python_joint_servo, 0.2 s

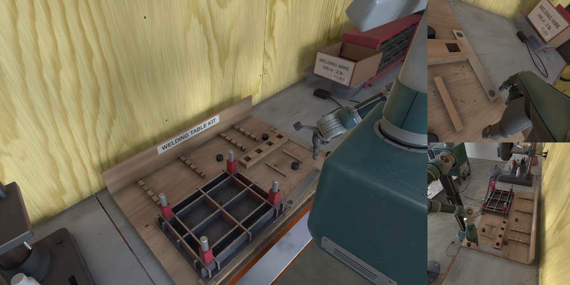R joints 48 92 -93 121 20 -68 123, 341 -463 55, 3 -5 -100, 49 -87 6, 53, tips 15 0 125, 15 92 126, 6 44 75, -10 40 66, -22 39 60. Torso joints 795. Base. Camera 25 371 749, 58 -53 -62, -70 -71 -6
arm.servo_j([0.836, 1.599, -1.621, 2.115, 0.344, -1.181, 2.141])
arm.gripper.move(0.053)
arm.move_thumb(0.015, 0.000, 0.125)
arm.move_index(0.015, 0.092, 0.126)
arm.move_middle(0.006, 0.044, 0.075)
arm.move_ring(-0.010, 0.040, 0.066)
arm.move_little(-0.022, 0.039, 0.060)
torso.move(0.795)
base.move(0.000, 0.000, 0.000)

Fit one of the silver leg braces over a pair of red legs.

arm.servo_j([0.882, 1.502, -1.559, 1.994, 0.497, -1.278, 2.138])
arm.gripper.move(0.043)
arm.move_thumb(0.015, 0.007, 0.120)
arm.move_index(0.015, 0.083, 0.114)
arm.move_middle(0.006, 0.043, 0.075)
arm.move_little(-0.021, 0.039, 0.060)
